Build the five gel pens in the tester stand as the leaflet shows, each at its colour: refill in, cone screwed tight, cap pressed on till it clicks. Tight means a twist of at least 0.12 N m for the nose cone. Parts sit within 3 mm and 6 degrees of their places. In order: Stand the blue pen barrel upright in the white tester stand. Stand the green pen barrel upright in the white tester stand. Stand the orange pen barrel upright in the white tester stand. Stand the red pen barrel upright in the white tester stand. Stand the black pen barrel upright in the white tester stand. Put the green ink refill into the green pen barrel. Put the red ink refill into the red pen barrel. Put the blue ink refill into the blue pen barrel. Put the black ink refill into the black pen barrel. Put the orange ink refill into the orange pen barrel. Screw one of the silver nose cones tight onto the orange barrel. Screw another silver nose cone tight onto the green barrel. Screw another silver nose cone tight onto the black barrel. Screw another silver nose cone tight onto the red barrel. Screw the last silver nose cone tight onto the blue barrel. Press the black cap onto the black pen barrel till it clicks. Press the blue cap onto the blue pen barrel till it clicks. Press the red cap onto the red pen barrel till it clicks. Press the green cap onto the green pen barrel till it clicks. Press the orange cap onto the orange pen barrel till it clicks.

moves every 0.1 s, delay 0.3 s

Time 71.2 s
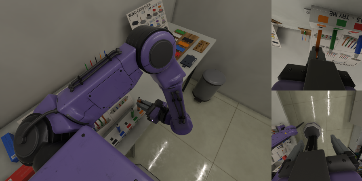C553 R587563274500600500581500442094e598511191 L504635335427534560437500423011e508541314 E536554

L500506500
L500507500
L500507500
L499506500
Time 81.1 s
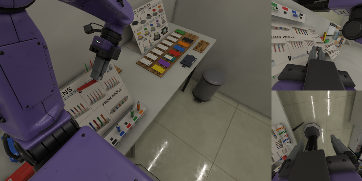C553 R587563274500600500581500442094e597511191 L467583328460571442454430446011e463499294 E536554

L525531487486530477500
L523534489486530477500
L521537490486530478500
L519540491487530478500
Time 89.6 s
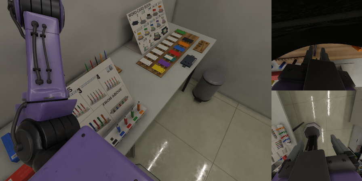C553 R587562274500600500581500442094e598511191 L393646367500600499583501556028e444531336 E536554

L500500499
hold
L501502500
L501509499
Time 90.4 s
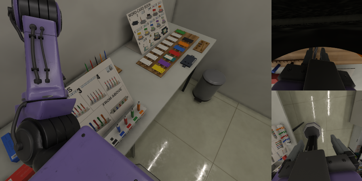C553 R587563274500600500581500442094e598511191 L392652366500600500580500560028e440534337 E536554

L500513500
L500506500
hold
hold
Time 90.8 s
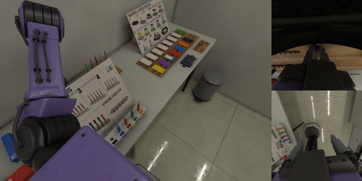C553 R587563274500600500581500442094e598511190 L393661366500600499580500560028e438540339 E536554

hold
hold
L500500500500500500472
hold
hold
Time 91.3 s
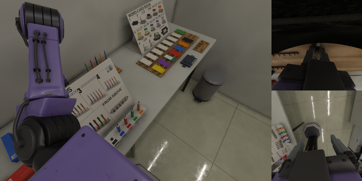C553 R587563274500600500581500442094e598511191 L393662366500600500580500560028e438541340 E536554

hold
L501492500
L501478499500502500500
L507462496498509499500
L517451490494520497500
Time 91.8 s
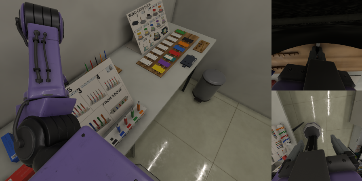C553 R587563274500600500581500442094e598511191 L393662366500600500580500560011e438541340 E536554

L526446486491530494500
L532443482489535490500e522465480
L535442480489536486500e518466476
L536440478489535484500
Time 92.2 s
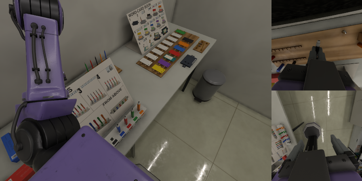C553 R587563274500600500581500442094e598511191 L397648364502600496588500547011e442533337 E536554

L536438476489535483500
L536436474490534483500
L536435473490533484500e510469464
L535435471490533485500e521475467
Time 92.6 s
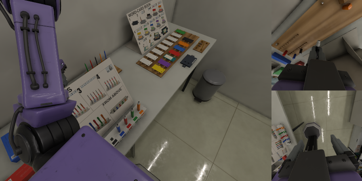C553 R587562274500600500581500442094e598511191 L409626357513597481599488505011e450519328 E536554

L535437468490533485500e534482471
L537441465489534486500e543489473
L538450462486535487500e544493474
L539462460483536488500e544499478
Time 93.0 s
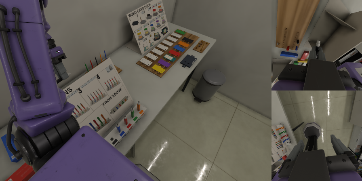C553 R587563274500600500581500442094e598511191 L422603347519591463589469467011e455508315 E536554

L537476460481535489500e542504483
L536490462479534491500e536506487
L534500464476533492500e526506490
L531507466475532493500e517505494
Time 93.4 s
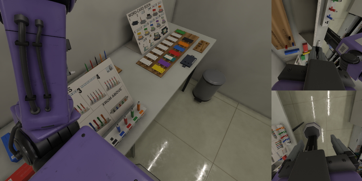C553 R587563274500600500581500442094e597511191 L436586334511581442562449440011e470504305 E536554

L526511467474531493500
L521513470474531493500
L517514473474531494500
L514514477475530494500e504506510
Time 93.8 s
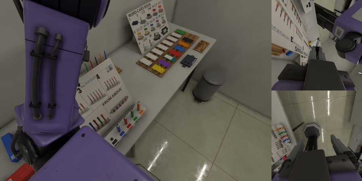C553 R587563274500600500581500442094e597511191 L448586321489561421530426439011e482506300 E536554

L512514480475530493500e500506513
L510515484475530492500
L508515486475529492500
L508515487475528493500
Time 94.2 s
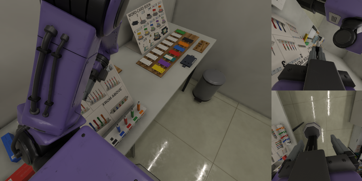C553 R587563274500600500581500442094e597511191 L454591311460535415503408460011e486509301 E536554

L508514487474528493500
L507514488473528493500
L507513488473528493500
L506513489473528493500
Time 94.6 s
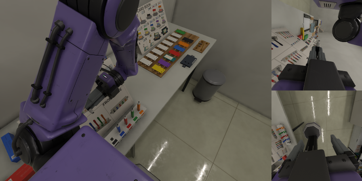C553 R587563274500600500581500442094e598511191 L457596306432514428485401495011e489513307 E536554

L507513490472528494500
L507514491472527496500
L508516493472527498500
L508517494473528498500
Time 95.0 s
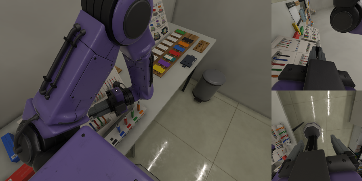C553 R587563274500600500581500442094e598511191 L460601302411500454482408535011e493519310 E536554

L509519495472528499500e518529508
L510521495472528499500e515534512
L511524495472528501500e517538510
L512527495472527502500
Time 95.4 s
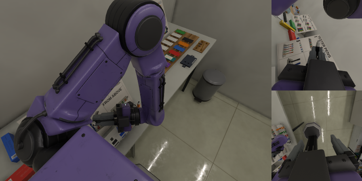C553 R587563274500600500581500442094e598511191 L463607299401493490498428569011e500528313 E536554

L512529495472527504500
L513530496472526505500
L511529497474524507500
L509527499477521509500
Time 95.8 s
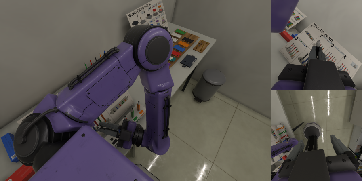C553 R587562274500600500581500442094e598511191 L467616297404494528527457586011e507541316 E536554

L506525501482517509500
L504522502487513508500
L502517502492508505500
hold
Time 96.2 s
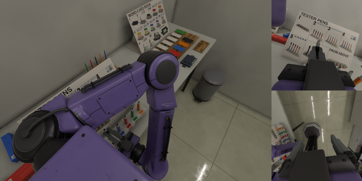C553 R587562274500600500581500442094e598511191 L471626297417499555555488583011e514556314 E536554

hold
hold
hold
L499501500500500500500
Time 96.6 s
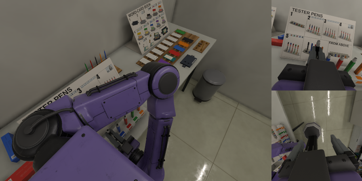C553 R587562274500600500581500442094e598511191 L472632297423500563563500577011e516564312 E536554

L499503500500501500500
L499505501
L499506501
L499507500
L499507500
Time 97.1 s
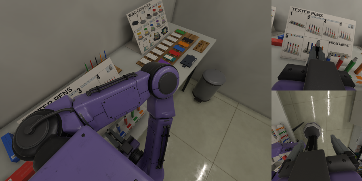C553 R587563274500600500581500442094e598511191 L472632297423500563563500577011e516565312 E536554

L500506500
L500506500
L500506500
L500506500
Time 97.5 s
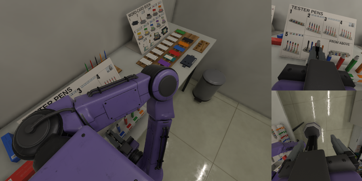C553 R587562274500600500581500442094e598511191 L471635297423500564564500577011e516567312 E536554

L500506500
L500506500
L500506500
L500506500
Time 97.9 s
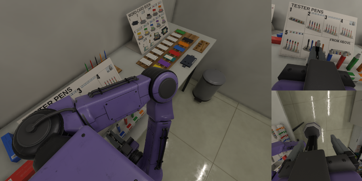C553 R587562274500600500581500442094e598511191 L471637297423500564564500577011e516569312 E536554

L500506500
L500506500
L500506500
L500506500e496510505
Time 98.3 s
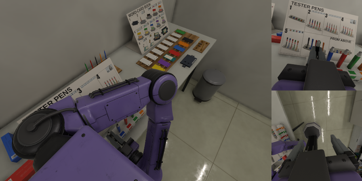C553 R587562274500600500581500442094e598511191 L471639297423500564564500577011e516571312 E536554

L500505500
hold
hold
hold
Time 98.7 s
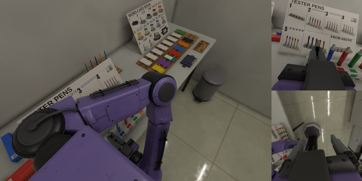C553 R587563274500600500581500442094e598511191 L471641297423500564564500577011e516574312 E536554

L500500500500500500515
L500500500500500500512
hold
hold
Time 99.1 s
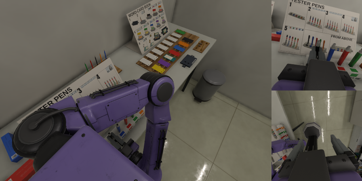C553 R587563274500600500581500442094e598511191 L471642297423500564564500577011e515575313 E536554

L501499500
L510492497500500499500
L522485495500499497500
L535476506499497492500
L542470522500495488500
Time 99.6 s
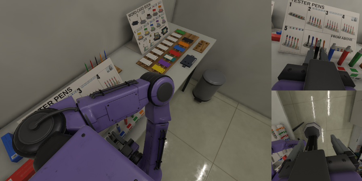C553 R587563274500600500581500442094e598511191 L472642297423500564564500577023e515575313 E536554

L543467538500493484500
L539467549500492482500
L532468557500490481500e457446529
L524470562501489481500e452452527
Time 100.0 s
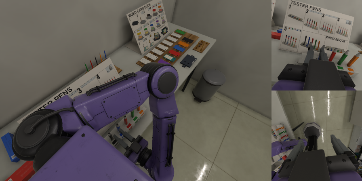C553 R587563274500600500581500442094e597511191 L482635300421507561561495579023e515562314 E536554

L516473565501488480500e445462529
L509476568501488480500
L501480570500486479500
L494483572500485479500e433492526
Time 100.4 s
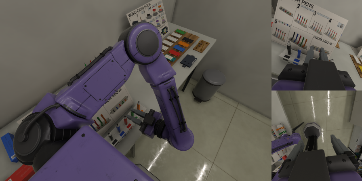C553 R587562274500600500581500442094e598511191 L495623319418526551548482586023e500542324 E536554

L487486572500484480500
L483488570501483481500
L477490568500482481500
L473493568500481481500
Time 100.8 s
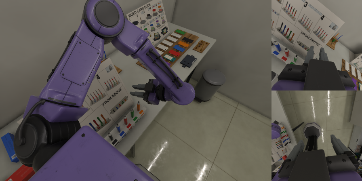C553 R587563274500600500581500442094e598511191 L496615343420548537526472592023e476536335 E536554

L467496566499481482500
L462499564499480483500e457526508
L458501561498479484500e464526505
L454503558498479485500e472525504
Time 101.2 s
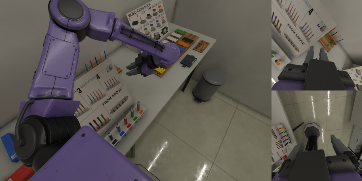C553 R587562274500600501581500442094e597511191 L489611369428567519497469595023e454539341 E536554

L449506553497479487500e478522501
L444508547497480488500e483521502
L438512539497480488500e484523503
L435515532496480489500e487524501
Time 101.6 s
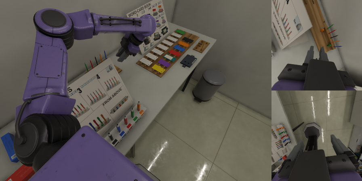C553 R587562274500600500581500442094e598511191 L475610391441581500466476591023e441548343 E536554

L432519521496481490500e486521500
L432521511496482492500
L437521500496485493500
L445519492497487495500
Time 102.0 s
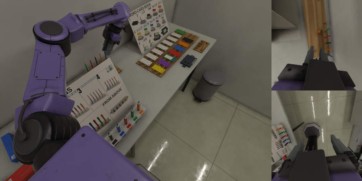C553 R587563274500600500581500442094e598511191 L454614406457589482441488580023e436556344 E536554

L459519488497491496500
L471518488498494498500
L485512492
L494506496
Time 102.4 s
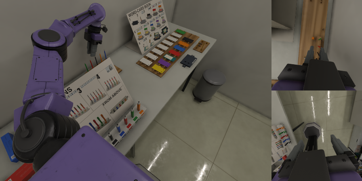C553 R587562274500600500581500442094e598511190 L432621407471591470425498566023e430561342 E536554

hold
L500500500
hold
hold
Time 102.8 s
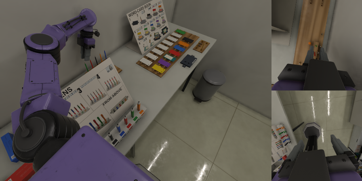C553 R587562274500600500581500442094e598511191 L424626404474591467422501562023e425563341 E536554

L497506497
L495513494
L493518491500500501500
L494519492
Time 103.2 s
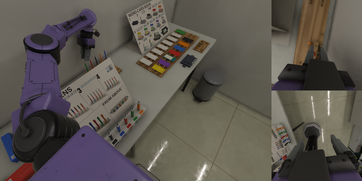C553 R587562274500600500581500442094e598511191 L424626404474591467422501562023e425563341 E536554

L495515494
L498510496
L499505498
hold
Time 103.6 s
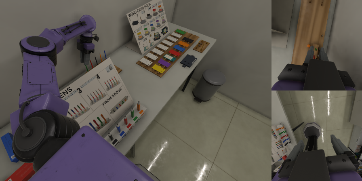C553 R587562274500600500581500442094e598511191 L422633402473590467422500562023e422564339 E536554

hold
hold
L500500500501499500477
hold
L500500500500500500500
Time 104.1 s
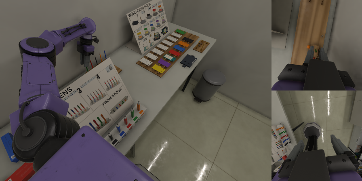C553 R587562274500600500581500442094e598511191 L421634401473590467422500562023e421565339 E536554

hold
L501492500
L500479500
L506467502
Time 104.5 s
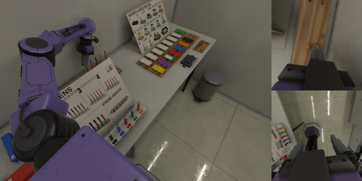C553 R587562274500600500581500442094e598511191 L421635401474591467422500562004e420565339 E536554

L517461506
L534464511
L551471516e540492515
L563478516
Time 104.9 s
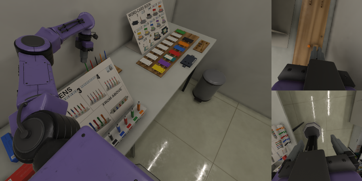C553 R587562274500600500581500442094e598511191 L423627401474591467422500562004e420563338 E536554

L568482513
L569483507
L570482501
L569483493
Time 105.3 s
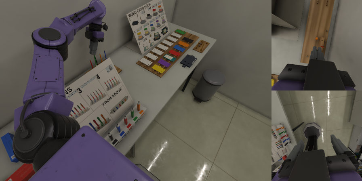C553 R587563274500600500581500442094e598511191 L441616407474590467422500562004e432560343 E536554

L568483485
L565484477
L562485469
L557486460500500499500e499481497
